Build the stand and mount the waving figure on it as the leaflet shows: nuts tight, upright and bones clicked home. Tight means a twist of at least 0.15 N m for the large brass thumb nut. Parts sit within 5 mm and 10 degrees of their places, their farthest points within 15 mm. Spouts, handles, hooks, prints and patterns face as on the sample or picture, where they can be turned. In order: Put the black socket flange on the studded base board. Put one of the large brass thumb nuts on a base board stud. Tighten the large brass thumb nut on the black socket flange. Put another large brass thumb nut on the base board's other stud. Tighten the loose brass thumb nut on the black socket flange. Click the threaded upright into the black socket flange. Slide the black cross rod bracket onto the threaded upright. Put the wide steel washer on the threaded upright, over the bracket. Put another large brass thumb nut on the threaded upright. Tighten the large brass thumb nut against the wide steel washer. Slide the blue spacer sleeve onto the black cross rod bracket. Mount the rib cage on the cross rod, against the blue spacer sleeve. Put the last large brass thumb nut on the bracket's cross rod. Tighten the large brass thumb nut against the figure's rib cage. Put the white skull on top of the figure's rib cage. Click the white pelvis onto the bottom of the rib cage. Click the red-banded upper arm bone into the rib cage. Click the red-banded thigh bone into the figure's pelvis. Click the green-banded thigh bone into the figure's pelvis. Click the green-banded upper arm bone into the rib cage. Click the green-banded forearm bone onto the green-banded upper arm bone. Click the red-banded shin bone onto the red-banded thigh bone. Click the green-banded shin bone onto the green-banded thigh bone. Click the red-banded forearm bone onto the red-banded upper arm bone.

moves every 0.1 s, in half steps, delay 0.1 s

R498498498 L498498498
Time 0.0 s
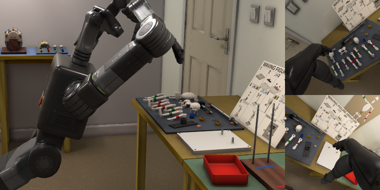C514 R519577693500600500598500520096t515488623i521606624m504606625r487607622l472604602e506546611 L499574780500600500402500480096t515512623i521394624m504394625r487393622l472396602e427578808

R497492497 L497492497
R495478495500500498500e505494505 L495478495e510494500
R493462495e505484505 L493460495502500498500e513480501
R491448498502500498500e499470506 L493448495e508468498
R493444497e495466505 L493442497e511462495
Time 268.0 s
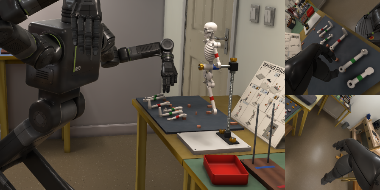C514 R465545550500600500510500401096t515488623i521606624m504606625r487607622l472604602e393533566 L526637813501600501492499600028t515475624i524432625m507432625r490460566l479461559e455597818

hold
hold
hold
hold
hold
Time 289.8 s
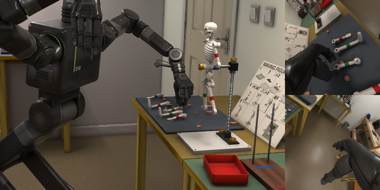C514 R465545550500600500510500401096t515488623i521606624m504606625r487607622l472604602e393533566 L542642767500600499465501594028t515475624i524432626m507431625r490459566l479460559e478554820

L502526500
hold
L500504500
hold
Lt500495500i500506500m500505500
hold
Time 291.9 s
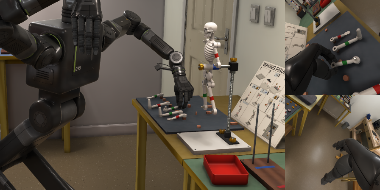C514 R465545550500600500510500401096t515488623i521606624m504606625r487607622l472604602e393533566 L543642767500600499466501594013t515468624i524441625m506439625r490459558l479460553e478554820

L501434451522528489500r500499499l500499499
L504430434530532485500i498508498m500507497l500499499
L506426423531534481500t502486495i499509497r499499499
L505424419533534481500t502485495m500508497r499499499
L502426418532534479500
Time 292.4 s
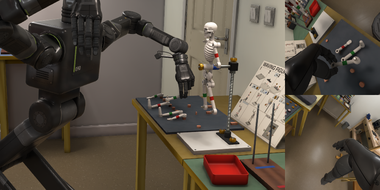C514 R465545550500600500510500401096t515488623i521606624m504606625r487607622l472604602e393533566 L544624752516597520490482598012t515467624i524441626m506439625r490458556l478458551e484558818

L502428416532532479500t502484495i498508497
L500428416532530479500
L498428415534530478500m499508496
L496428417534532476500e614548393
L494428417536530476500e608516384
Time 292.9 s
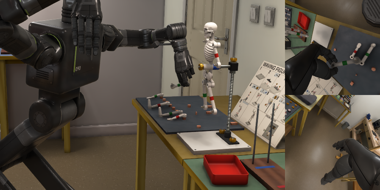C514 R465545550500600500510500401096t515488623i521606624m504606625r487607622l472604602e393533566 L545605731542582538510454588012t515467624i524441625m506439625r490457556l478458551e510577799

L492428418536530476500e597478381
L490430418534530476500e580444388
L491432422534530476500e561420396
L491430422533530474500e546402400
L489430423533530474500e530390401
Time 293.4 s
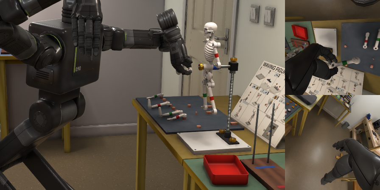C514 R465545550500600500510500401096t515488623i521606624m504606625r487607622l472604602e393533566 L544586710570557544518427565012t515467624i524442625m506439625r490457556l478458551e529562770

L490432424533528474500e514388407
Re500500500 L492430426533528474500e497382411
L492434428533528474500e482382416
L494438434533528474500e469388425
L498444443532524477500e463404434
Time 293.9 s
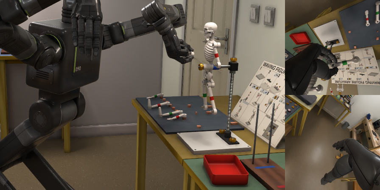C514 R465545550500600500510500401096t515488623i521606624m504606625r487607622l472604602e393533566 L543567689590525536511407535012t515467624i524442625m506439625r490457556l478458551e527532748

L502452454528522479500e460420447
L507462466525518482500e462436459
L512474481518514488500e471454478
L521486495508508492500e476466495
L521494504e484478503
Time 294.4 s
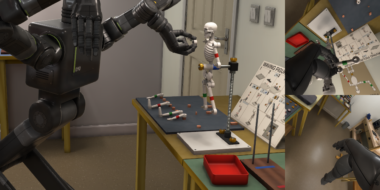C514 R465545550500600500510500401096t515488623i521606624m504606625r487607622l472604602e393533566 L545557679597503524500401513012t515467624i524442625m506439625r490457556l478458551e519516739

hold
L503498503
hold
L498498502
hold
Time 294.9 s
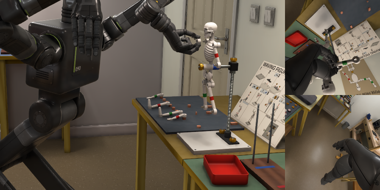C514 R465545550500600500510500401096t515488623i521606624m504606625r487607622l472604602e393533566 L547556679597502524499401513012t515467624i524442625m506439625r490457556l478458551e518515740

hold
L497498507
L497498507502500500500i498509497
hold
L498498502500500500500
hold
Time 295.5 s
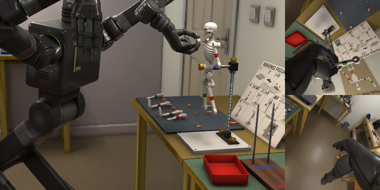C514 R465545550500600500510500401096t515488623i521606624m504606625r487607622l472604602e393533566 L547556679597502524499401512012t515467624i524442625m506439625r490457556l478458551e518515740

hold
L501498504500498500500e495494497
L505498503500496500500e491488496
L507498503e489486496
L507498503e490486500
L509498504e495492503
